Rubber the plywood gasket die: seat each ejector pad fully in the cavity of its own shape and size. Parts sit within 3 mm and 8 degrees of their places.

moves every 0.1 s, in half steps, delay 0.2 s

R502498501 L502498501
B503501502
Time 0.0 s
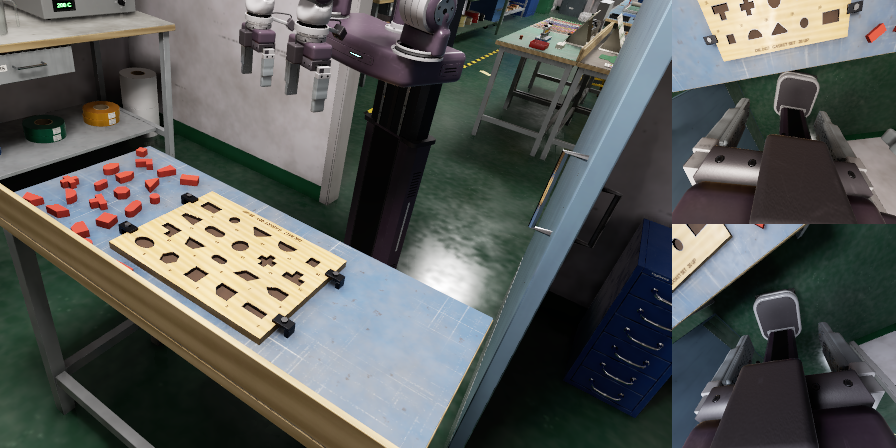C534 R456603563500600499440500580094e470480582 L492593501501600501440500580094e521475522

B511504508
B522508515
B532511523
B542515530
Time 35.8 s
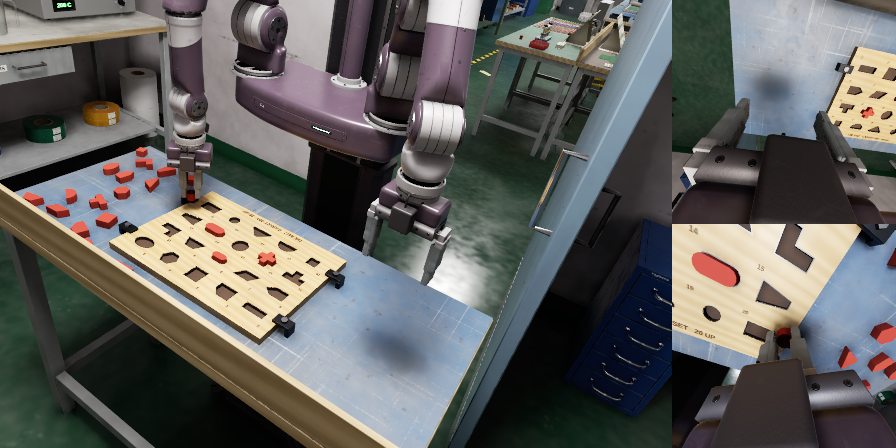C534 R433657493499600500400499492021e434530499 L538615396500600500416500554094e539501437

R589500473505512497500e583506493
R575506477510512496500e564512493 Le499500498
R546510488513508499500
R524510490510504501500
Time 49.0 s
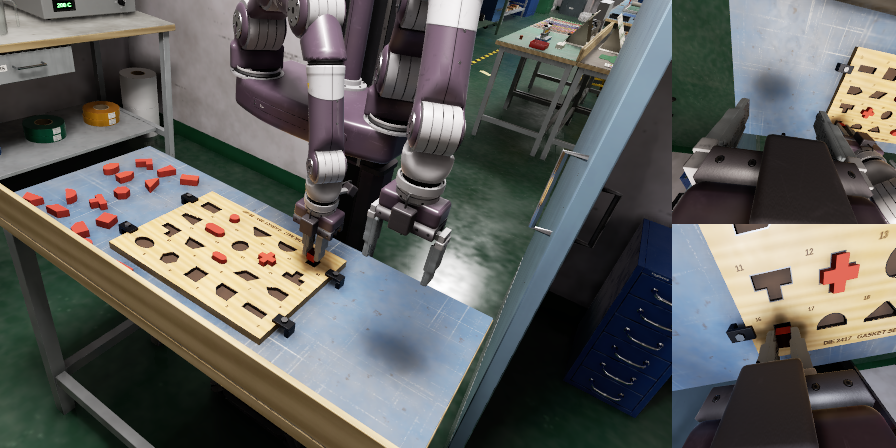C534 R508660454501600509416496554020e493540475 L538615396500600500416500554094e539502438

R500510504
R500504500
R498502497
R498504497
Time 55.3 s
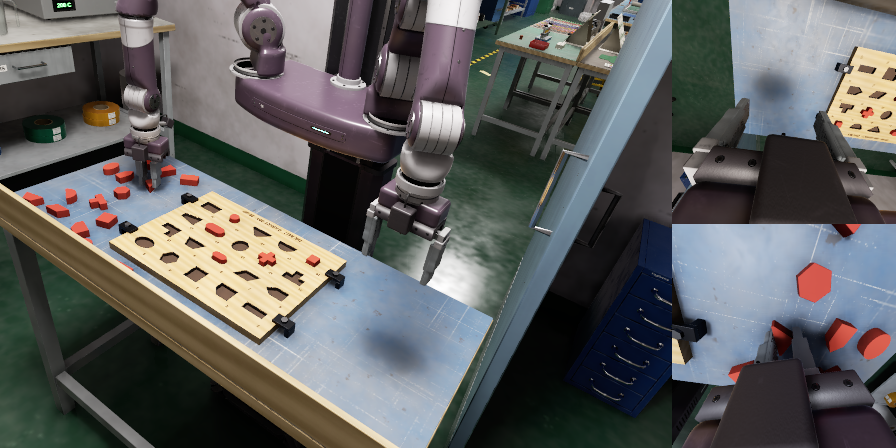C534 R397668517499600500401499514024e406541521 L538615396500600500416500554094e539502437

R500478500
R503460501
R510454494500494500500
R524460483500488500500
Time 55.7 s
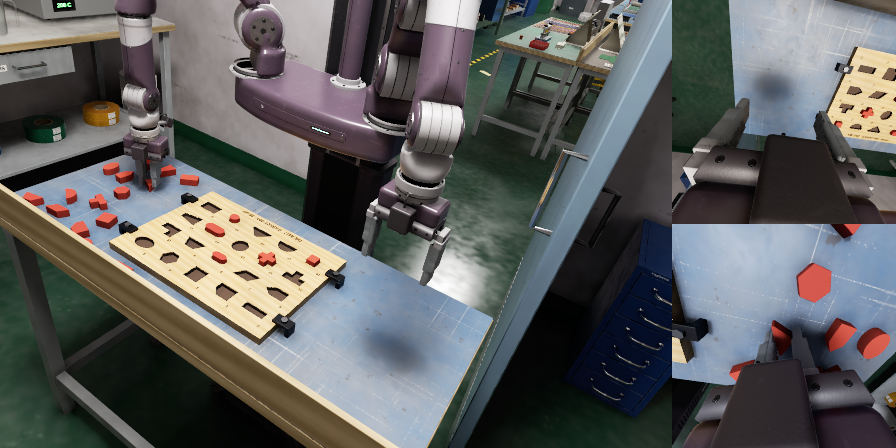C534 R397666517500600500401500514024e405540520 L537615396500600500416500554094e539502437

R546472467500478500500
R566484454499468498500
R585492443499460498500
R599496436499458498500
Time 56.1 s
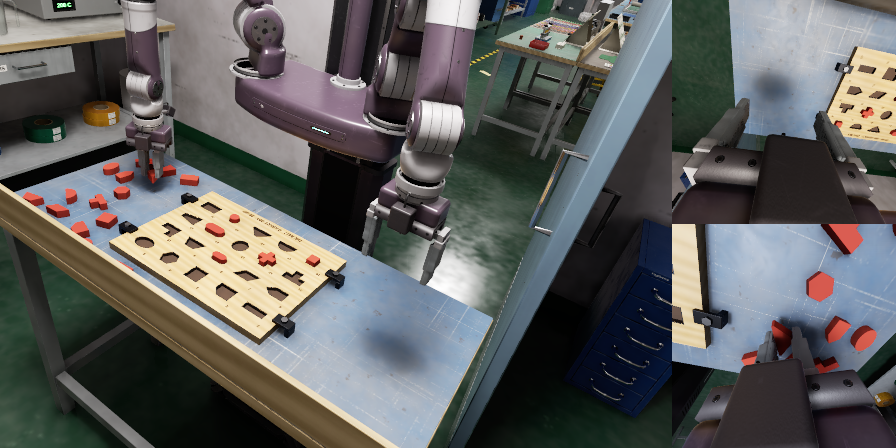C534 R402658513499600501400499506024e411532517 L538615396500600500416500554094e539502437

R606498436499456498500
R608498438499454498500
R610500442498456497500
R611500443498456497500
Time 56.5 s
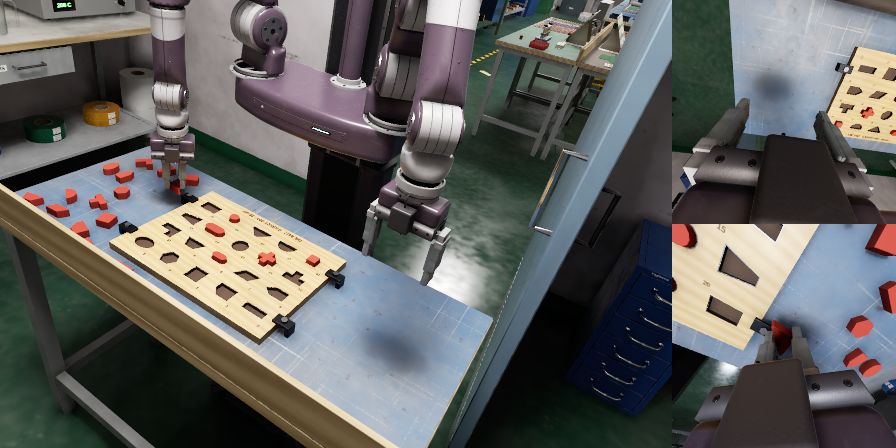C534 R421657500499600501403499476024e428531507 L538615396500600500416500554094e539502437

R613502447498456497500
R612500449498456497500
R614502453498456497500
R612502457501456497500
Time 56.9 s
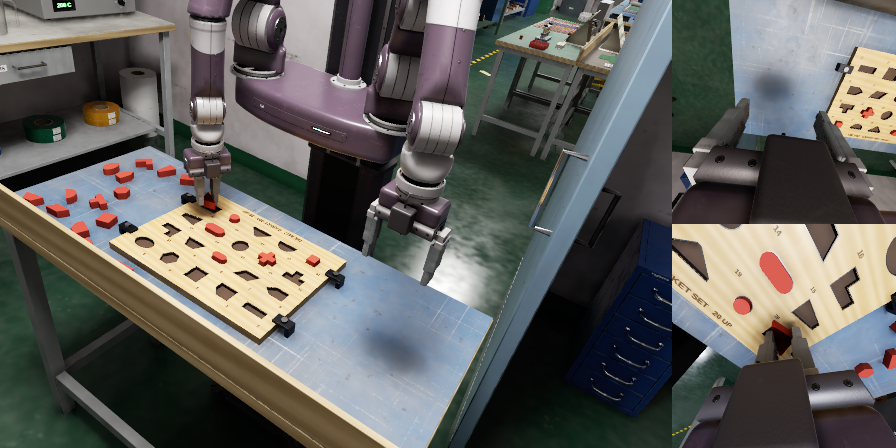C534 R444657487499600501415499447024e448531497 L538615396500600500416500554094e539502437

R600504464504460500500
R580508474510466501500
R555512482511476503500
R532514492509484504500
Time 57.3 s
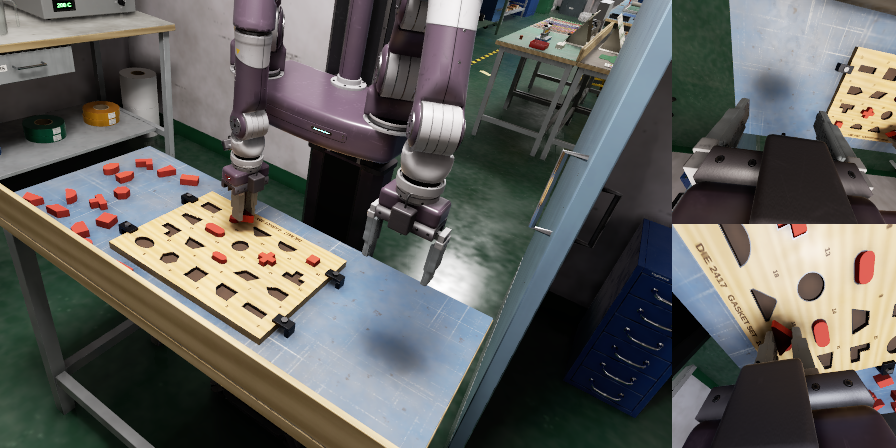C534 R467657478498600501435500424024e467531486 L538615396500600500416500554094e539502437

R513510499507492503500
hold
hold
hold
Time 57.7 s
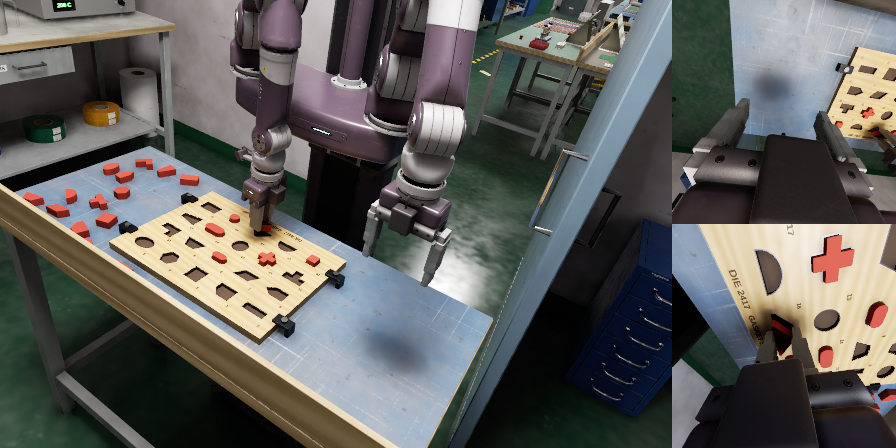C534 R475660475495600508446504416024e477533476 L538616396500600500416500554094e539502438

hold
hold
hold
hold
R498500504
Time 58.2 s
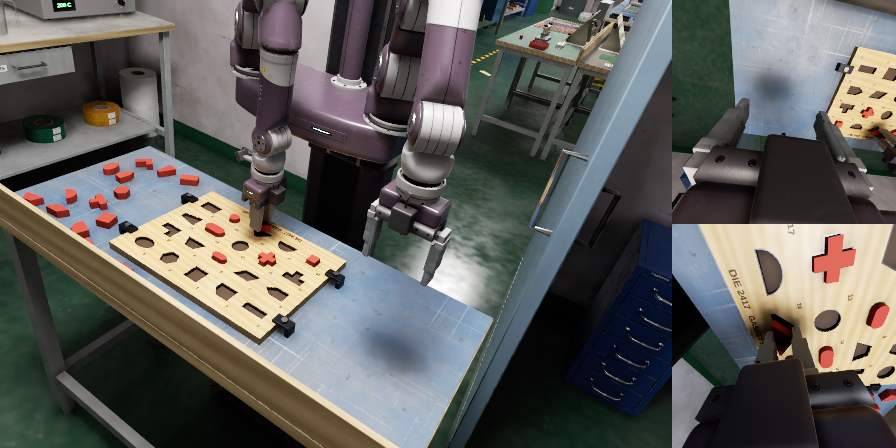C534 R475660475495599509446504416024e477533475 L538615396500600500416500554094e539502438

hold
R499498503
hold
hold
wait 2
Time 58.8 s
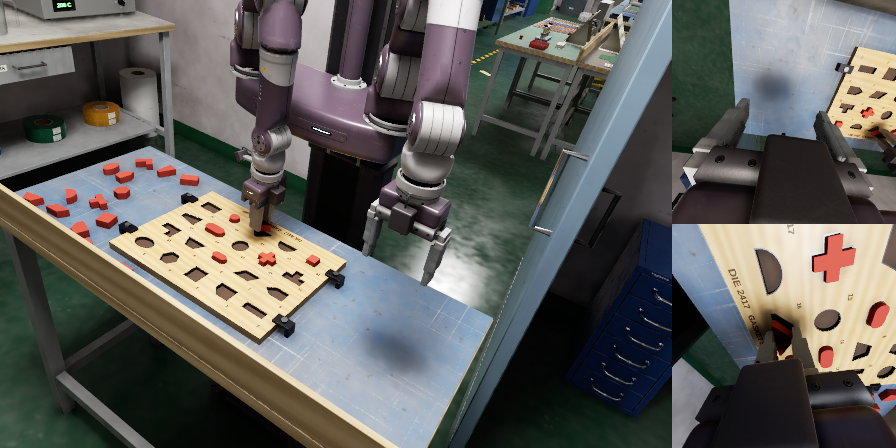C534 R475660475495600509446504416024e477533476 L538615396500600500416500554094e539502437

hold
R499510503500502500500
R502518503
R502516503498502501500
R501510502
R502504499
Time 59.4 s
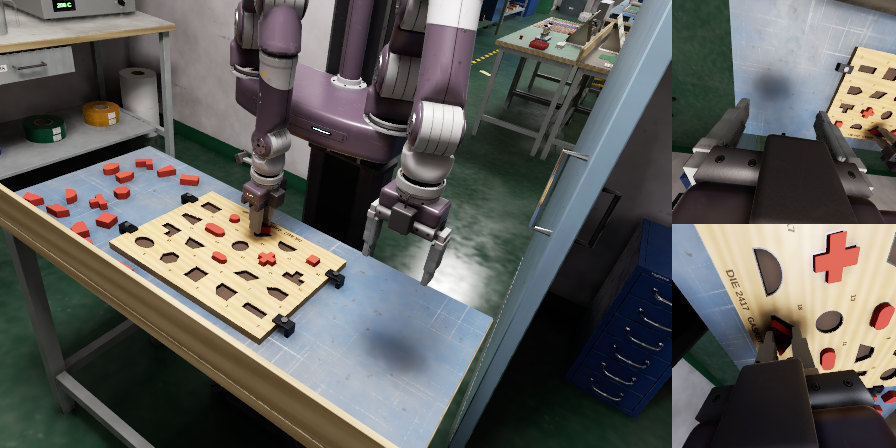C534 R475662475495599509445505417024e477535475 L538615396500600500416500554094e539502438

R502502499
R502504499
R500508500499500498500
R500510500490500492500
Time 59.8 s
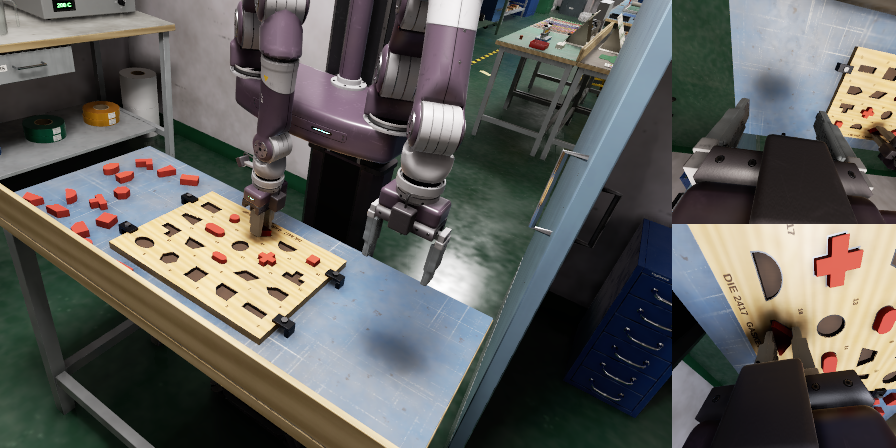C534 R476663475494600508445504417024e477537476 L538615396500600500416500554094e539502438

R498510501482500490500
R499506503486502492500
hold
hold
